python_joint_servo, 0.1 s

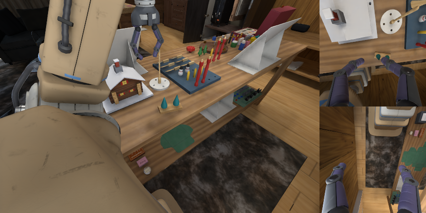R joints 144 19 -108 99 -83 45 76, 366 -177 211, 0 0 -100, 0 100 0, 126, tips 0 -74 146, 0 74 147. L joints 152 -3 106 94 72 57 -10, 322 486 242, -1 0 -100, 99 -15 -1, 41, tips 0 29 146, 0 -29 146. Torso joints 347. Base. Head 55 45. Camera 86 68 443, 40 58 -71, 82 -57 0
right.servo_j([2.506, 0.323, -1.878, 1.725, -1.456, 0.790, 1.321])
right.gripper.move(0.126)
right.move_thumb(0.000, -0.074, 0.146)
right.move_index(0.000, 0.074, 0.147)
left.servo_j([2.656, -0.055, 1.857, 1.637, 1.261, 0.994, -0.172])
left.gripper.move(0.041)
left.move_thumb(0.000, 0.029, 0.146)
left.move_index(0.000, -0.029, 0.146)
torso.move(0.347)
base.move(0.000, 0.000, 0.000)
head.move(0.961, 0.786)

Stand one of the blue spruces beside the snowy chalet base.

right.servo_j([2.506, 0.324, -1.877, 1.726, -1.456, 0.790, 1.321])
left.servo_j([2.577, -0.155, 1.937, 1.753, 1.189, 0.862, -0.383])
